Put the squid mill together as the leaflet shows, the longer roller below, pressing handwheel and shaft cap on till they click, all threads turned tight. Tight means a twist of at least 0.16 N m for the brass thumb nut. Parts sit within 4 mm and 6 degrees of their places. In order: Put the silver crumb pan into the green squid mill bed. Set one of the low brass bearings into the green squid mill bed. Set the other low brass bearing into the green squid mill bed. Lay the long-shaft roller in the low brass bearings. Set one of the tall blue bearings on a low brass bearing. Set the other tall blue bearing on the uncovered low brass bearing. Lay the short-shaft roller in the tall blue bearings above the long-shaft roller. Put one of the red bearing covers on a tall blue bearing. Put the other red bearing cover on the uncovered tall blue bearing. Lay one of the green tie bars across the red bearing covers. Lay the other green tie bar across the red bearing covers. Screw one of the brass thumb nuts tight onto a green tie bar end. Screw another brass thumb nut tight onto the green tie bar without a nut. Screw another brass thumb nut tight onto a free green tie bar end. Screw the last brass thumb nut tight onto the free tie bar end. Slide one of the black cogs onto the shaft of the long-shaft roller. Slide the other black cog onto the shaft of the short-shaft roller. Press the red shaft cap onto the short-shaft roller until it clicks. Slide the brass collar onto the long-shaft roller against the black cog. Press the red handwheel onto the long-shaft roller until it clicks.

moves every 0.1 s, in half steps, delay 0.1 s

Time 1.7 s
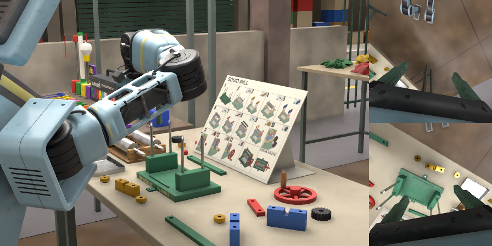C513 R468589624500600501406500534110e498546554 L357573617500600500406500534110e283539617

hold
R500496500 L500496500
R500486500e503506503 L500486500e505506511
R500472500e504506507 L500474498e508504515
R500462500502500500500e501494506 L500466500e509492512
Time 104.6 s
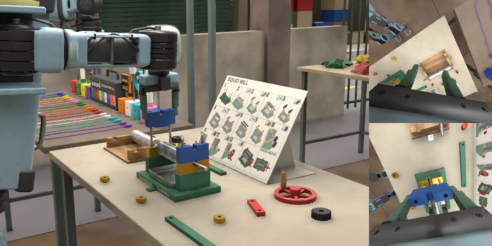C513 R482591652500600501587499549092e483534574 L422563709500600500526500597058e346508719

R500498502
hold
R498500500
hold
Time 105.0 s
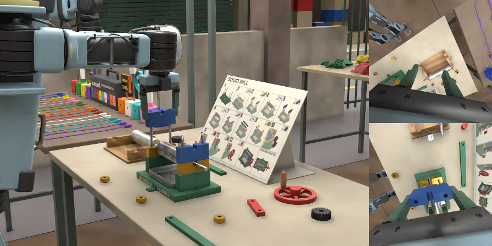C513 R482592652500600501587499549092e483534575 L422563708500600500526500597058e346508719

hold
hold
R498510500
R499528502
R499546502
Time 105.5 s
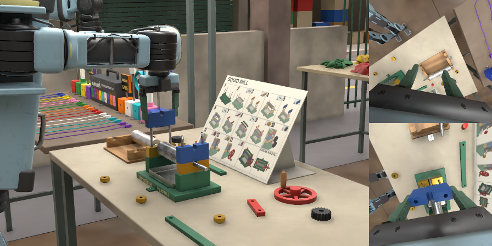C513 R481593652500600501587499549092e483534575 L422563708500600500526500597058e346508719

R499552502
R496546501
R496532501
R499520502
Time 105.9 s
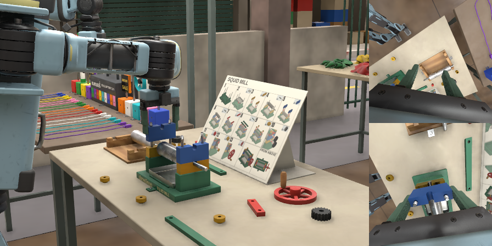C513 R481604652500600501587499549092e482540575 L422563708500600500526500597058e346508719

R499516502
R496508501
hold
hold
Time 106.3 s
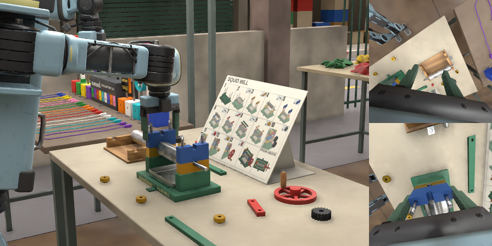C513 R482608652500600501587499549092e481542576 L422563708500600500526500597058e346508719

R500496500
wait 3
R498500500500500500514
hold
hold
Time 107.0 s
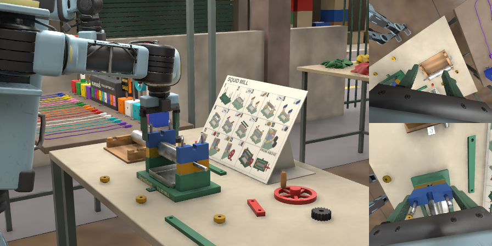C513 R481608652500600501587499549102e481542576 L422562708500600500526500597058e346508719

hold
R502500500 L502500500500500500508
R502488500 L509510502500504500500
R500470500 L518524508500510500500
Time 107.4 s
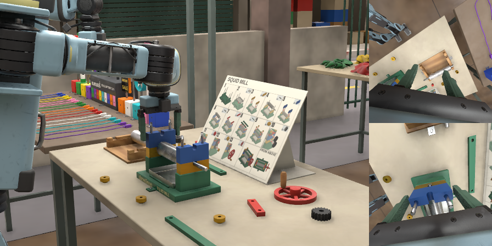C513 R481607652500600501587499549106e481542576 L422563708500600500526500597066e346508719

R500446500500502500500 L534546514500520500500
R501424496500504500500 L550566521500530500500
R509418471500512500500 L562578524500536500500
R519424442498520500500 L566582527501538498500e572518499
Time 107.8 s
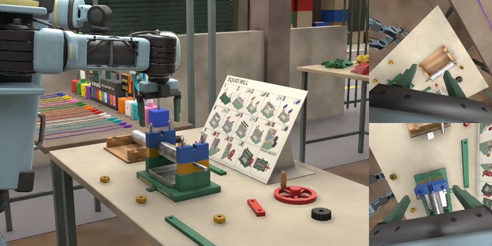C513 R481594651501600501588499547106e483536575 L431574712499600499542501591066e353510720

R527438419498522500500 L568582524501538498500e573518494
R528452406500522500500 L568580526501538498500
R529462400500522500500 L567580529502538500500
R528470398498522500500 L565584529500538500500
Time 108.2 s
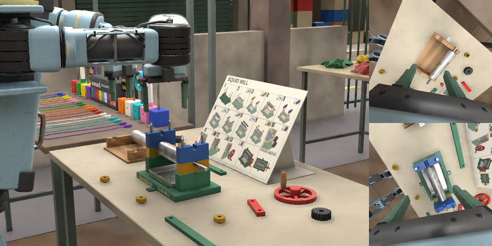C513 R487581633501600501595499531106e491529559 L445592718500600500566500575066e369515719

R530472398498522500500 L565582529500538498500
R530476398498522500500 L563576530501536498500e574548474
R528478396498522500500 L549560523501528498500e560538475
R528478396498522500500 L532540515502518500500
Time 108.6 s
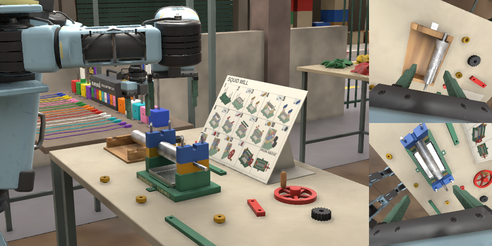C513 R493576611501600500599499515106e497526537 L458610724500600499584501554066e386525715

R528478398498522500500 L516520508502510500500
R528478398500522500500
R530478396500522500500
R530480398498522500500
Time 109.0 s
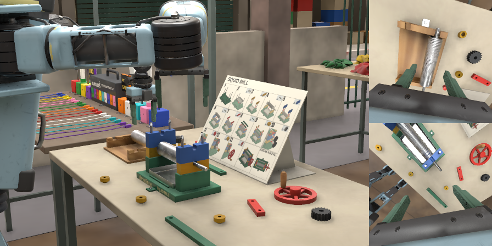C513 R499571588501600500600499499106e496525515 L462614725500600500587500549066e392529712

R528480398499522502500
R528478398500522502500
R529476400500520500500
R528476405498520500500e461490427
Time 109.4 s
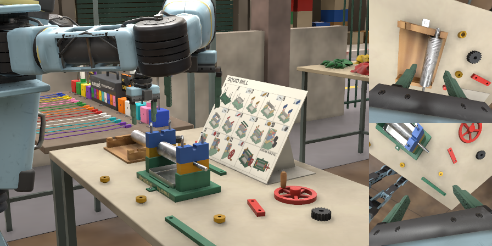C513 R506566566501600500598500482106e490524494 L462613725500600500587500549066e392529712

R521482427498516500500
R515488451500512500500
R508494475
R504498491
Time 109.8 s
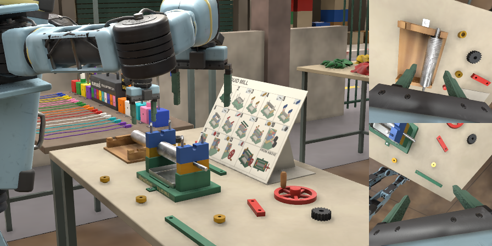C513 R510563552500600500596500471106e483523482 L461613725500600500587500549066e392529712

hold
hold
L500512500
L501528498
L501546496
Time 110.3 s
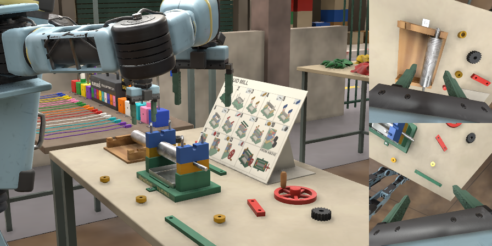C513 R510563551500600500596500471106e482523481 L462614725500600500587500549066e392530712

L501558496
L501560498
L502552500
L500540500
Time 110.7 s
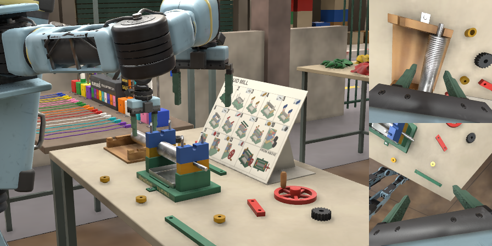C513 R510563551500600500596500471106e482523481 L462626724500600500587500549066e394537710

L500530500
L500516500e505504497
Le504496499
L500500500
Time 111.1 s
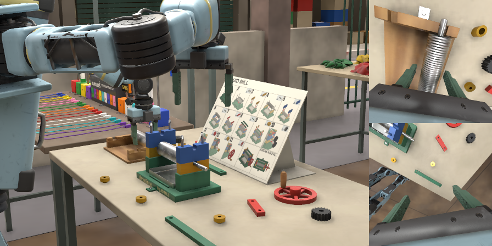C513 R510563551500600500596500471106e482523481 L462633724500600500587500549066e396541708

L500500500500500500460
L498502500500500500460
L500500500500500500460
L500498500500498500460
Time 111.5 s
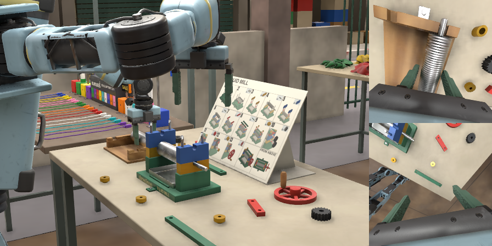C513 R510563551500600500596500471106e483523481 L462633724500600500587500549048e396541708

L500498500500500500490
L500498500500500500490
L500498500500500500490
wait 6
L502496500
hold
hold
L500480500
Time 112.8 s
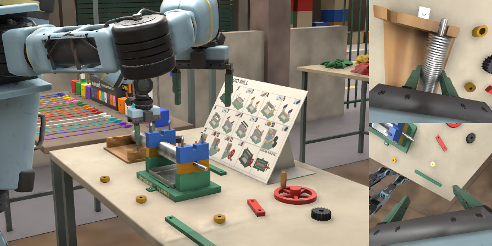C513 R510563551500600500596500471106e482523481 L462633724500600500587500549043e396541708

L501458498
L505430486498500499500
L509408469496500499500e485444514
L516404449496500499500e494442508
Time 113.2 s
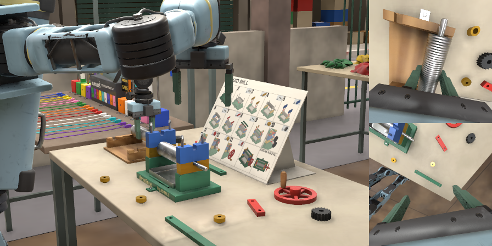C513 R510563551500600500596500471106e483523481 L462625723500600500587500549043e394536710

L524414428496500499500e504450499
L526430415496500499500e513462495
L529434410496500499500e520462489
L529438408e527464483
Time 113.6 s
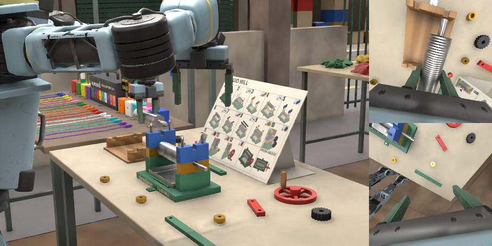C513 R510563551500600500596500471106e482523481 L467607709501600497587501549043e394525710

R500498500500500500500 L530440406e532466478
L530446404498500500500e535470473
L532450404e537474468
L531452402e540474463
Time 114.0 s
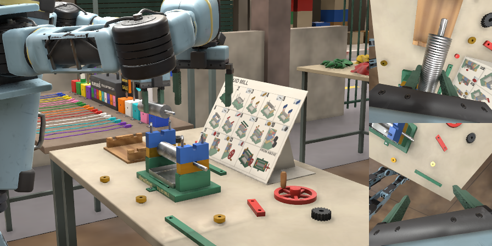C513 R510563551500600500596500471106e483523482 L473595689501600496587502549043e401518706

L531458400e543476458
L531464400500502500500e546480454
L530466398e547482447
L530472398500500500500e549484440
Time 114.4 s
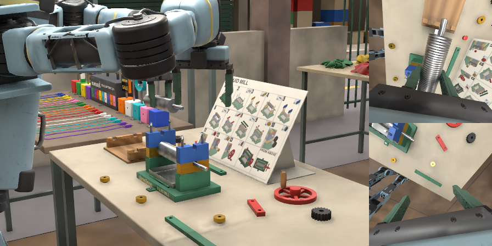C513 R510563551500600500596500471106e483523482 L480587668500600495587502549043e410513697

L532480395502500500500e550490434
L530496396502500501500e553502429
L529510400502502501500e550508426
L522538422502500501500e540522437
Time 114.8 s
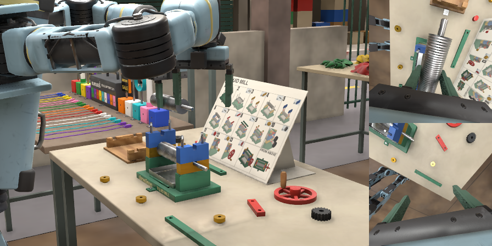C513 R510563551500600500596500471106e483523482 L487584645500600497587502549043e421512682

L514556449504500499500e528534456
L505556478e515534478
L501542496e506524492
L500518502e502510500
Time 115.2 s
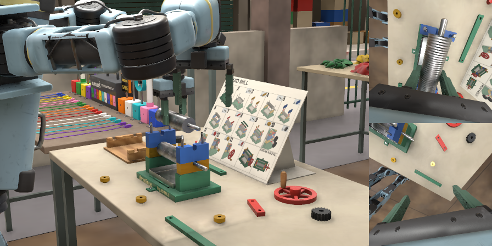C513 R510563551500600500596500471106e483523482 L491595633499600499588501548043e428518672

L498504500e500502502
Le500498500
hold
hold
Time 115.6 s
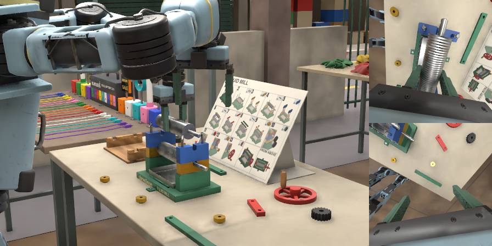C513 R510563551500600500596500471106e483523482 L491598633499600499587501548043e428520672

hold
L500494500
L501496498
L501504494
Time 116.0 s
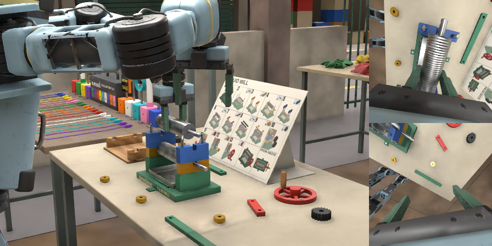C513 R510563551500600500596500471106e483523482 L491598633499600499587501548043e428520672

L501510494502500501500
L501512498
L501510498500500500500
L500510500
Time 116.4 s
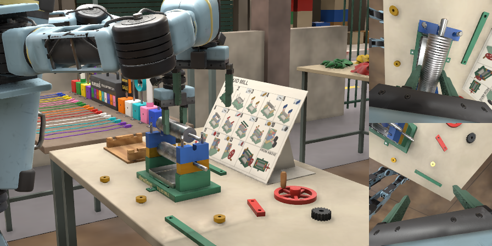C513 R510563551500600500596500471106e483523482 L491600632498600500587501549043e429522670

L498508500
hold
hold
hold
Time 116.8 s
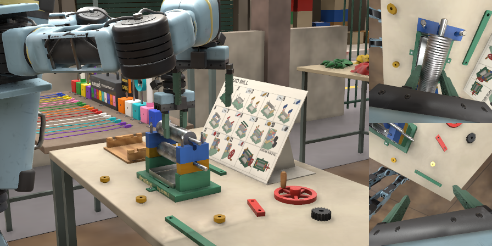C513 R510563551500600500596500471106e483523482 L491603632499600500587501549043e429523670

L500504500
L500514500
L498518500
L500514500
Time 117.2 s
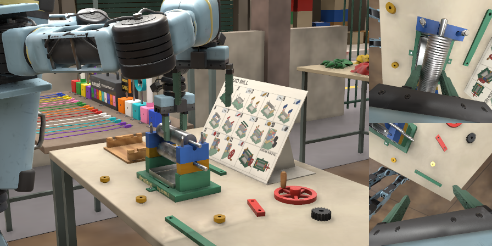C513 R510563551500600500596500471106e483523482 L491605632498600500587502549043e429525670

L500512500
L500510498
hold
hold
